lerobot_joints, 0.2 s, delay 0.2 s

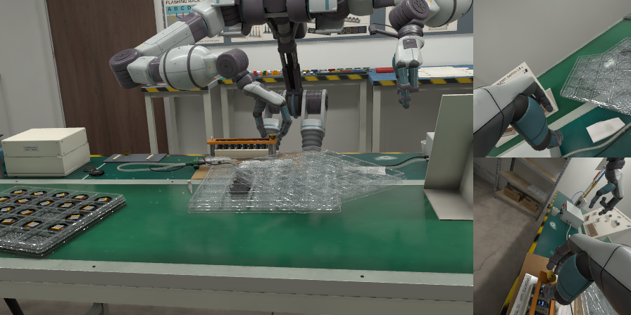R joints 88 36 -81 122 70 -58 -10, 499 79 87, 2 -1 -100, -2 100 -1, 31, tips 22 32 153, 34 84 155, 9 84 155. L joints 64 95 -48 127 55 -54 57, 580 480 208, 1 0 -100, -98 -17 -1, 30, tips 22 -23 153, 22 -93 155, 9 -54 92. Torso joints 440. Base. Camera 1962 519 441, -90 -35 -27, -34 94 -6
{"right_j1.pos": 87.5, "right_j2.pos": 36.5, "right_j3.pos": -81.3, "right_j4.pos": 121.5, "right_j5.pos": 70.3, "right_j6.pos": -58.0, "right_j7.pos": -10.5, "right_grip.pos": 26, "right_thumb_x.pos": 21.7, "right_thumb_y.pos": 31.9, "right_thumb_z.pos": 152.9, "right_index_x.pos": 33.8, "right_index_y.pos": 83.6, "right_index_z.pos": 154.7, "right_middle_x.pos": 9.4, "right_middle_y.pos": 83.6, "right_middle_z.pos": 154.5, "left_j1.pos": 63.8, "left_j2.pos": 95.3, "left_j3.pos": -47.9, "left_j4.pos": 127.0, "left_j5.pos": 55.3, "left_j6.pos": -54.0, "left_j7.pos": 57.0, "left_grip.pos": 25, "left_thumb_x.pos": 21.7, "left_thumb_y.pos": -23.3, "left_thumb_z.pos": 153.2, "left_index_x.pos": 21.7, "left_index_y.pos": -92.5, "left_index_z.pos": 154.9, "left_middle_x.pos": 8.5, "left_middle_y.pos": -54.5, "left_middle_z.pos": 92.4, "t1.pos": 439.8, "forward.pos": 0.0, "left.pos": 0.0, "turn_left.pos": 0.0}

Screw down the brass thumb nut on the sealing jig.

{"right_j1.pos": 91.8, "right_j2.pos": 29.5, "right_j3.pos": -82.5, "right_j4.pos": 109.2, "right_j5.pos": 98.1, "right_j6.pos": -71.1, "right_j7.pos": -59.0, "right_grip.pos": 22, "right_thumb_x.pos": 21.7, "right_thumb_y.pos": 35.9, "right_thumb_z.pos": 153.0, "right_index_x.pos": 33.8, "right_index_y.pos": 79.4, "right_index_z.pos": 154.7, "right_middle_x.pos": 9.4, "right_middle_y.pos": 79.6, "right_middle_z.pos": 154.5, "left_j1.pos": 63.8, "left_j2.pos": 95.4, "left_j3.pos": -47.9, "left_j4.pos": 127.0, "left_j5.pos": 55.4, "left_j6.pos": -53.9, "left_j7.pos": 57.0, "left_grip.pos": 25, "left_thumb_x.pos": 21.6, "left_thumb_y.pos": -23.4, "left_thumb_z.pos": 153.2, "left_index_x.pos": 21.6, "left_index_y.pos": -92.4, "left_index_z.pos": 154.9, "left_middle_x.pos": 8.4, "left_middle_y.pos": -54.0, "left_middle_z.pos": 91.9, "t1.pos": 439.8, "forward.pos": 0.0, "left.pos": 0.0, "turn_left.pos": 0.0}
